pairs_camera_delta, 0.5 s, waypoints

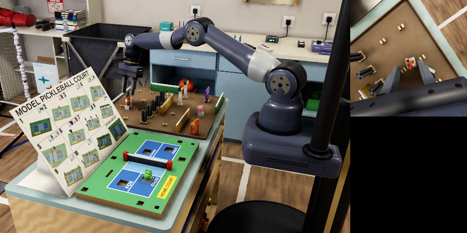R -213 -114 1493, -16 96 24, -80 -27 53, 41. Base. Camera 656, 1 -90 -44

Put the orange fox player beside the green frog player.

position x=-1 y=+56 z=+27 rotation rx=+0.2 ry=+0.0 rz=+0.2 | base forward=+0 left=+0 turn_left=+0.0
